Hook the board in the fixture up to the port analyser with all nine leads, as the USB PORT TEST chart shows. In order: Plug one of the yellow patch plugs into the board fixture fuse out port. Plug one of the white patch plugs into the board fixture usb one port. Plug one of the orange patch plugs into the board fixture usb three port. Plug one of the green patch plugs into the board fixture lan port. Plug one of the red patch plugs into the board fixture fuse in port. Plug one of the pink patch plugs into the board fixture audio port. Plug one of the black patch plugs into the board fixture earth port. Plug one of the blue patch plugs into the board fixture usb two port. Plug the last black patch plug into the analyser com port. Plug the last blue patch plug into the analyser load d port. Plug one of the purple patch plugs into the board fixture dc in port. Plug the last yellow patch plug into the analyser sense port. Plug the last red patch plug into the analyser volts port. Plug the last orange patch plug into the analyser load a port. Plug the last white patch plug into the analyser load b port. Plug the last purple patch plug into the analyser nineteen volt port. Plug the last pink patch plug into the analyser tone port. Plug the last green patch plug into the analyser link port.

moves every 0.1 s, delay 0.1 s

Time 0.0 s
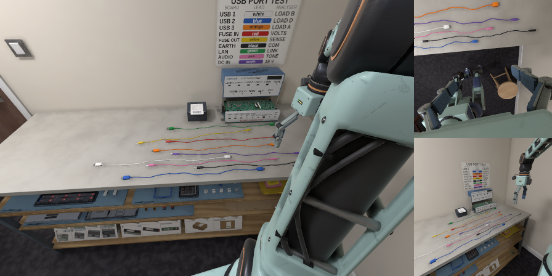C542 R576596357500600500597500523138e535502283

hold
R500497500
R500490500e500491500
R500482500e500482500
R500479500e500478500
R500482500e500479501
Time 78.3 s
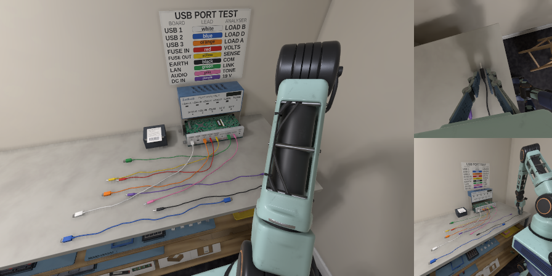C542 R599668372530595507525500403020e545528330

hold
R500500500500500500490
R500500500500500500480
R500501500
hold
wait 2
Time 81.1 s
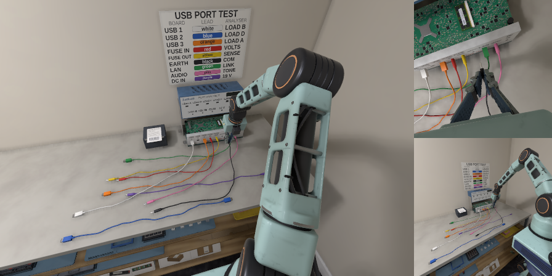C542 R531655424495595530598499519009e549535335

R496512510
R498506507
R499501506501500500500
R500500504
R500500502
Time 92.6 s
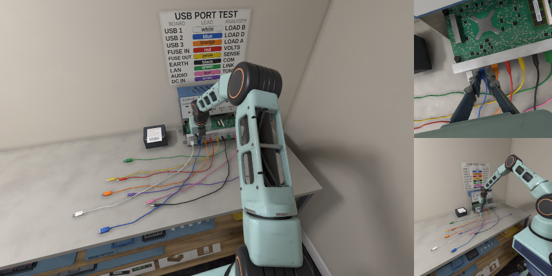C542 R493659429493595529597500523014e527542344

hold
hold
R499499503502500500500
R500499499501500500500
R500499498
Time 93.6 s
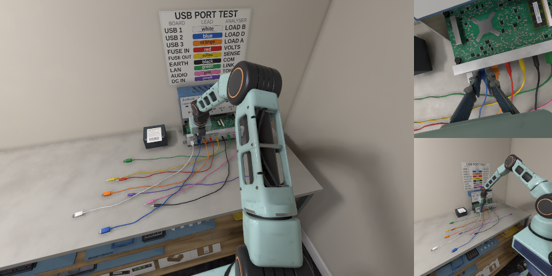C542 R493659429493595531597500523014e527541343

hold
R500500499500500500510
R500500499500500500508
hold
hold
R500494497500499500500
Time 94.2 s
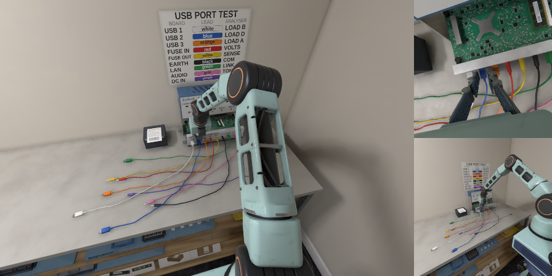C542 R493659429493595531597500523022e527541343

R500481490500498500500
R496472479500493500500
R486476461499484500500
R478486448499476500527
R474496444500472500500
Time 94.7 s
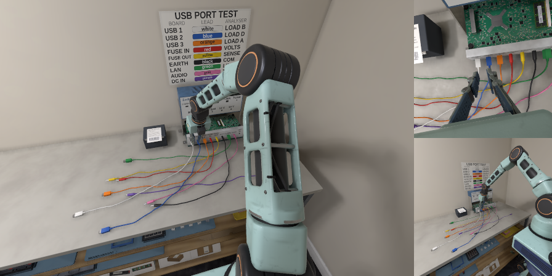C542 R489650416488595529592500539022e530532336

R473502445500471500500
R473504445499470500500
R473504444499470500500
R473504444499470500500
R472504444499471500500e512502500
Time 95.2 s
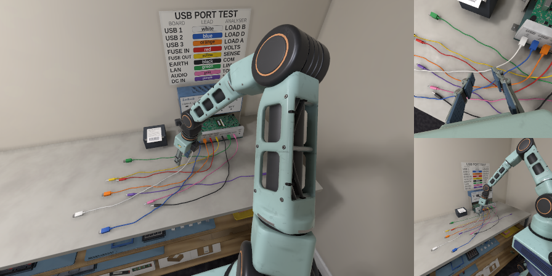C542 R474650386475595519558499581049e536524328

R473503445498471500500e510504502
R474504445498471501500e504504504
R472507443499471501500e499505506
R474511447499475500500e492507509
R479517456499482500500
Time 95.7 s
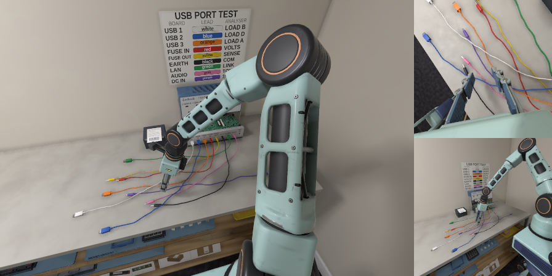C542 R459653356469595503508500600049e537524328

R486521469499489500500
R492520481
R496513490
R498507495
R499503498
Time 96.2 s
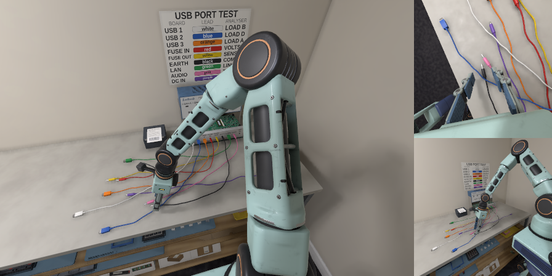C542 R453662343469595498494501600049e528527331

hold
hold
R495501499500500501460
R489502498501500501460
R483502497501500500460
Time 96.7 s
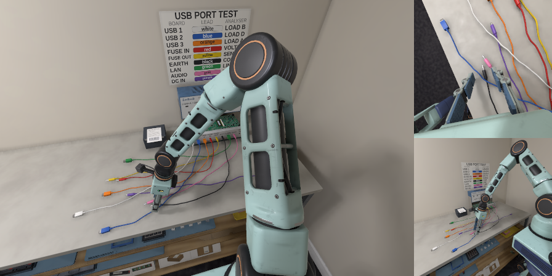C542 R451663343468595498494500600046e527528332

R480501497500500500460
R483502497500500500500
R488502498
R493500498
hold
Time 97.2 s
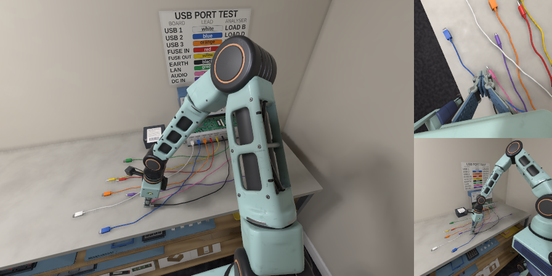C542 R443664342469595498494500600000e519528332

R500500501
hold
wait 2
R500501500
R500503500
R500505500
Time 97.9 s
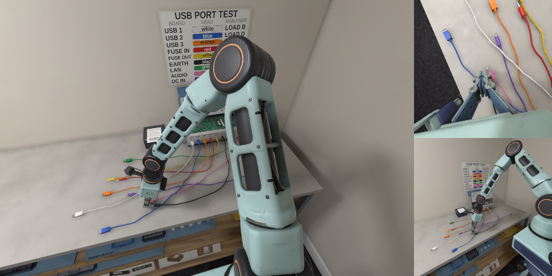C542 R443664342468595498494500600000e518529332

R500506500
R500506500
R500506500
R500505500
R500505499
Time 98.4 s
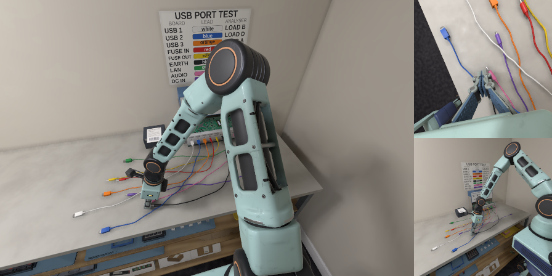C542 R443667342468595498494500600000e516530333

R500506499
R500506500
R499498501
hold
hold
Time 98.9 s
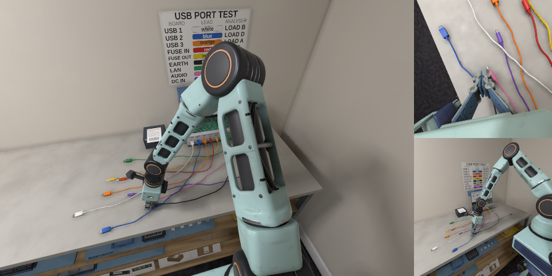C542 R443669342469595498494500600000e514531333

hold
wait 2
R501499503500500500517
R502498505
R507499504
R513500503
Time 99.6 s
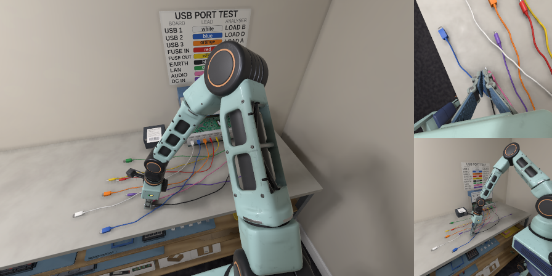C542 R443668343468595498494500600006e516531334

R518501502
R520500502
R519500501
R515500501500500500483
R508500500
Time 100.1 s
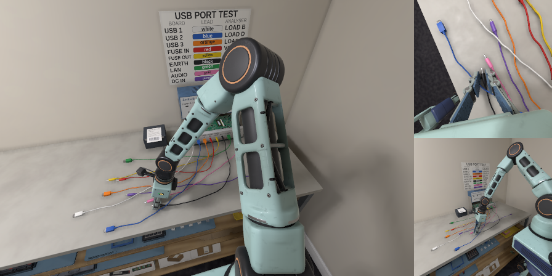C542 R452668344468595498494500600017e523529333

R502500500
R500501501
hold
hold
hold
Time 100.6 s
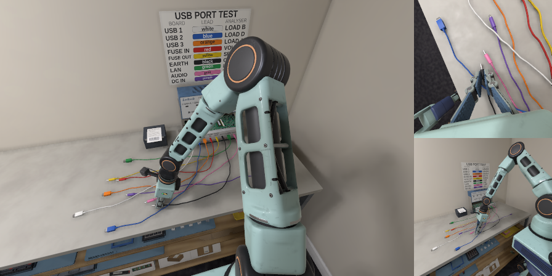C542 R454668344468595498494500600008e525529333

hold
R500500500500500500510
R500500500500500500506
hold
hold
hold
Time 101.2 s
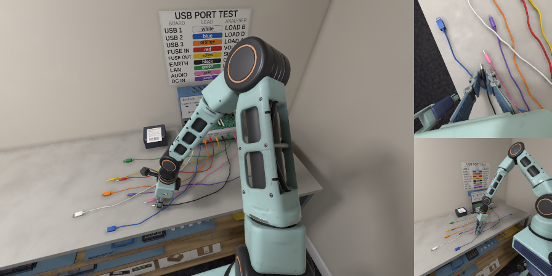C542 R454668344468595498494500600015e525529333

hold
R502500500
R505500501
R505500501500500500485
hold
hold
